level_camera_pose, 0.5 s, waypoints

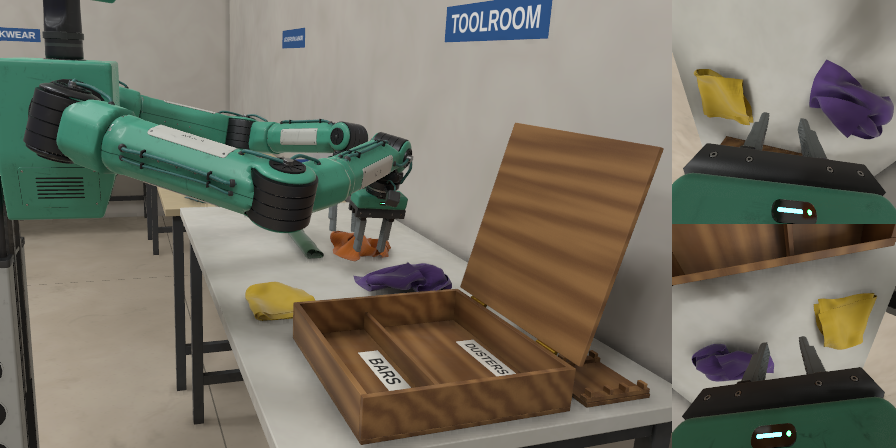R 86 375 1324, -14 98 14, -93 -8 -35, 44. L 32 373 1471, -2 98 -19, 93 8 34, 44. Base. Camera 1378, 1 24 97, 100 -4 0
R521594581486598514407492465044 L508593618498598481593508534044 B500500500

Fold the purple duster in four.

L508593618498598481593509534043 B590499500
